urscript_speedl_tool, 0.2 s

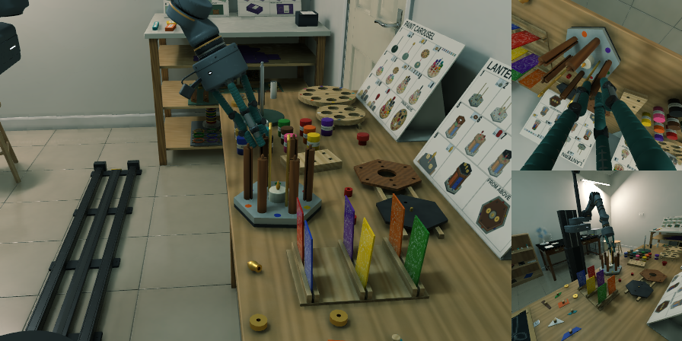R 8 406 1000, 47 86 -18, -81 50 30, 23. Base. Camera 1360, 0 43 90, 100 0 0

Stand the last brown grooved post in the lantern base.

speedl(in_tool([0.002, 0.001, 0.002, -0.03, 0.02, -0.01]), a=5)
rq_move(179)
set_base([0.000, 0.000, 0.00])
